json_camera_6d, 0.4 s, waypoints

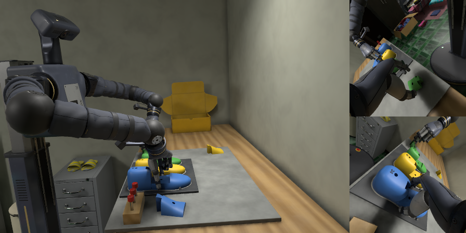R -53 219 872, 14 98 17, -1 -17 99, 55, tips 15 11 125, 24 79 125, 6 83 125, -10 43 56, -22 41 51. L -128 133 1201, 6 98 17, 32 -18 93, 57, tips 15 -11 125, 24 -83 126, 6 -83 126, -10 -40 66, -22 -39 59. Camera 402, -6 -98 -17
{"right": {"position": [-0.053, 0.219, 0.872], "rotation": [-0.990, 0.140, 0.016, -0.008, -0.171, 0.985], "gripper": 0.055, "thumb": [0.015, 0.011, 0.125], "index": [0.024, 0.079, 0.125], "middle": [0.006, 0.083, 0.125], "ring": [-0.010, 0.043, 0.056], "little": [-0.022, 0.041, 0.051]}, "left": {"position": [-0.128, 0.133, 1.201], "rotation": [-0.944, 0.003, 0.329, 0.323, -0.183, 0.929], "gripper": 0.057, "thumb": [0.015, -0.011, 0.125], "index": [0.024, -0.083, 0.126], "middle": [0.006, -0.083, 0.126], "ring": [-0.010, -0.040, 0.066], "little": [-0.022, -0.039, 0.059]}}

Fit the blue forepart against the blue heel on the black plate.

{"right": {"position": [-0.054, 0.220, 0.872], "rotation": [-0.990, 0.141, 0.015, -0.010, -0.172, 0.985], "gripper": 0.048, "thumb": [0.015, 0.010, 0.125], "index": [0.024, 0.080, 0.125], "middle": [0.007, 0.084, 0.125], "ring": [-0.010, 0.044, 0.055], "little": [-0.021, 0.041, 0.051]}, "left": {"position": [-0.128, 0.133, 1.201], "rotation": [-0.944, 0.003, 0.329, 0.323, -0.183, 0.929], "gripper": 0.058, "thumb": [0.015, -0.011, 0.125], "index": [0.024, -0.083, 0.126], "middle": [0.006, -0.083, 0.126], "ring": [-0.010, -0.040, 0.066], "little": [-0.021, -0.039, 0.059]}}
